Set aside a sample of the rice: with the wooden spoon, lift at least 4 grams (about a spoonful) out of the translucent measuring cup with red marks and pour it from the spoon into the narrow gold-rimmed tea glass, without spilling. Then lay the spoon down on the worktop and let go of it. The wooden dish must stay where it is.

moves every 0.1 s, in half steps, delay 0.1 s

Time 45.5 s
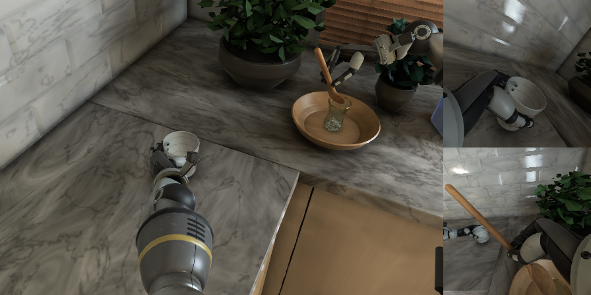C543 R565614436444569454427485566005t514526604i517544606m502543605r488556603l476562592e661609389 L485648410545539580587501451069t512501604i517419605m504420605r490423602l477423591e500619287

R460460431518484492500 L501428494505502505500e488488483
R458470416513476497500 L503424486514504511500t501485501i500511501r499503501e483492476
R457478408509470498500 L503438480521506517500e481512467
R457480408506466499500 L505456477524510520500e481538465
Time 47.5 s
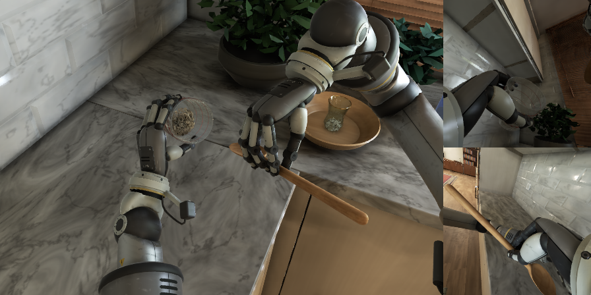C543 R520589340504590457412483456005t514526604i517544606m502543605r488556603l476562592e586605406 L489606385554501584539588474069t513501604i517419605m503420605r489423602l477423591e494639270

R462494514 L505484487517506514500
R474498531 L502488490512504511500
R488500524500500500500 L501492494507502506500
hold
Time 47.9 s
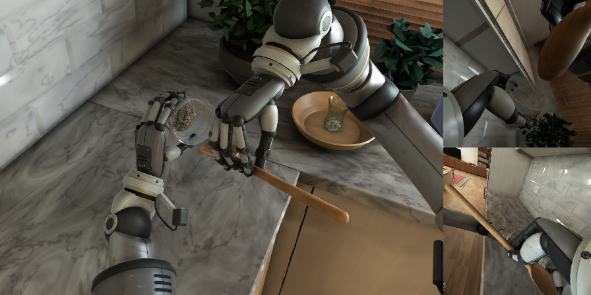C543 R512588340508591459416484448005t514526604i517544606m502543605r488556603l476562592e576604403 L490603382558496582529595484069t513501604i517419605m503420605r489423602l477423591e495638272

hold
hold
hold
hold
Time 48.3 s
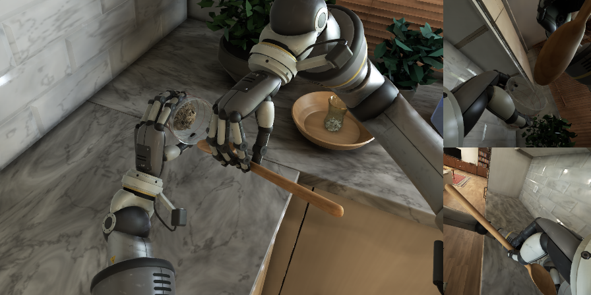C543 R511588341508591459416484448005t514526604i517544606m502543605r488556603l476562592e576604403 L490602381558496581528595485069t513501604i517419605m503420605r489423602l477423591e495638272

hold
hold
hold
hold
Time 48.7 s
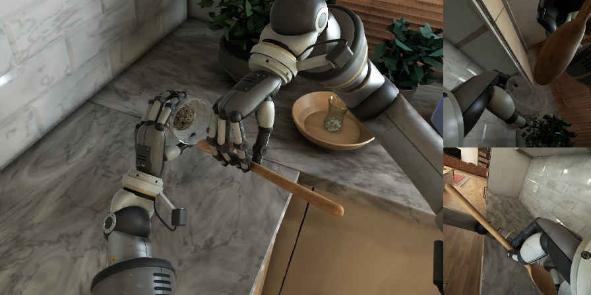C543 R511588341508591459416484448005t514526604i517544606m502543605r488556603l476562592e576604403 L490602381558496581528595485069t513501604i517419605m503420605r489423602l477423591e495638272

hold
hold
R493506513500500498500 L500498498505500503500
R484512527498500498500e503504503 L501496496509500506500
